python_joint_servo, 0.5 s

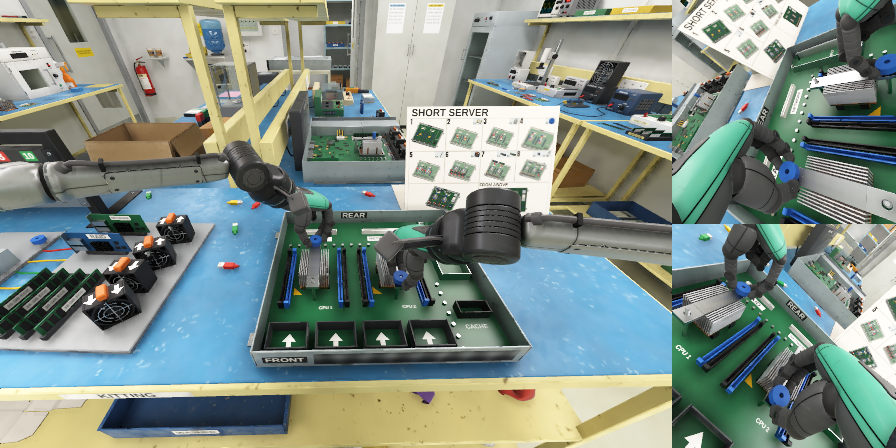R joints 106 59 -100 131 56 -66 68, 461 -118 79, 1 2 -100, 98 21 1, 19, tips 14 29 124, 24 63 125, 6 62 124, -10 42 57, -22 42 51. L joints 109 40 -105 98 89 -44 13, 561 46 81, 1 0 -100, -68 73 -1, 19, tips 16 -29 124, 24 -63 125, 5 -62 125, -10 -42 56, -22 -41 51. Torso joints 221. Base. Camera 158 0 433, 79 0 -61, 0 -100 0
right.servo_j([1.855, 1.034, -1.753, 2.283, 0.977, -1.158, 1.188])
right.gripper.move(0.019)
right.move_thumb(0.014, 0.029, 0.124)
right.move_index(0.024, 0.063, 0.125)
right.move_middle(0.006, 0.062, 0.124)
right.move_ring(-0.010, 0.042, 0.057)
right.move_little(-0.022, 0.042, 0.051)
left.servo_j([1.911, 0.694, -1.835, 1.704, 1.547, -0.770, 0.234])
left.gripper.move(0.019)
left.move_thumb(0.016, -0.029, 0.124)
left.move_index(0.024, -0.063, 0.125)
left.move_middle(0.005, -0.062, 0.125)
left.move_ring(-0.010, -0.042, 0.056)
left.move_little(-0.022, -0.041, 0.051)
torso.move(0.221)
base.move(0.000, 0.000, 0.000)

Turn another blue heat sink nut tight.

right.servo_j([1.854, 1.029, -1.752, 2.280, 0.979, -1.162, 1.185])
right.gripper.move(0.029)
right.move_thumb(0.014, 0.023, 0.124)
right.move_index(0.024, 0.069, 0.125)
right.move_middle(0.006, 0.069, 0.124)
right.move_ring(-0.010, 0.040, 0.058)
right.move_little(-0.022, 0.041, 0.053)
left.servo_j([1.910, 0.692, -1.835, 1.702, 1.546, -0.770, 0.234])
left.gripper.move(0.029)
left.move_thumb(0.016, -0.023, 0.124)
left.move_index(0.024, -0.070, 0.125)
left.move_middle(0.005, -0.069, 0.125)
left.move_ring(-0.010, -0.041, 0.058)
left.move_little(-0.021, -0.040, 0.054)
